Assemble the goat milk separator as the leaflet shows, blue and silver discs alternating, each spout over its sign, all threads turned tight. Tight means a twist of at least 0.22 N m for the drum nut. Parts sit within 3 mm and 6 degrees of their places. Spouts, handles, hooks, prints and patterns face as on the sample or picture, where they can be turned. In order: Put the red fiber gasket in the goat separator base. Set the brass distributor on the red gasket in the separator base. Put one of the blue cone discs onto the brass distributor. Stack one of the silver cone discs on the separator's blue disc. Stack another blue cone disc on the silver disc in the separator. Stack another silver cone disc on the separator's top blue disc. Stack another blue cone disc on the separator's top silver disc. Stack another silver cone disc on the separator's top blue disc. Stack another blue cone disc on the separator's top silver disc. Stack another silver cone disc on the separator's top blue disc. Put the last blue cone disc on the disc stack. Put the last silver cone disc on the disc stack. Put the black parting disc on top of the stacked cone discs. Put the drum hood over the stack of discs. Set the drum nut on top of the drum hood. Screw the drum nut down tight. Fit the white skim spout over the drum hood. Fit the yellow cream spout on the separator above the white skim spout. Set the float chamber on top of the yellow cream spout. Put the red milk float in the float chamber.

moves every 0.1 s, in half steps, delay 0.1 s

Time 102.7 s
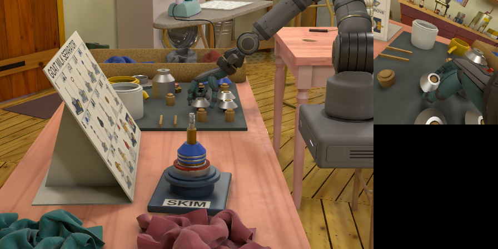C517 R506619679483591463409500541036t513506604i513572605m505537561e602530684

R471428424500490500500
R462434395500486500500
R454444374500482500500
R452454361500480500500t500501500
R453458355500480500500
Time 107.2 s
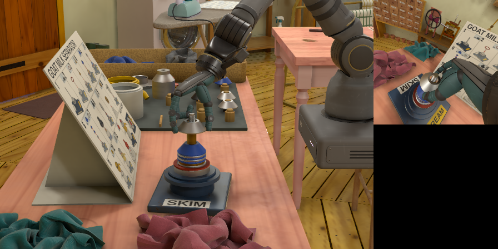C517 R499594540508591460403499477035t513506604i513572605m505537561e562524627

R500528502
R500536502
R500538502
R500534502
Rt500501500i500499500
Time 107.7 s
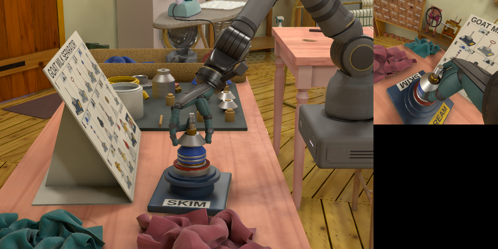C517 R499601540508591460403499477035t513506604i513572605m505537561e561525625

R500510502t500499500i500501500
Rt500498500i500502500
Rt500497500i500502500
Rt500496500i500503500
Ri500504500m500500501
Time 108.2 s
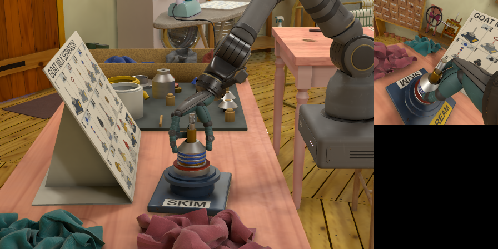C517 R499603541508591460403499477039t512504604i513574605m505537561e561525624

hold
hold
Rt500499500
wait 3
R500486520500504500500
R499474540500510500500
R499472578500518500500
R497478610500526500500
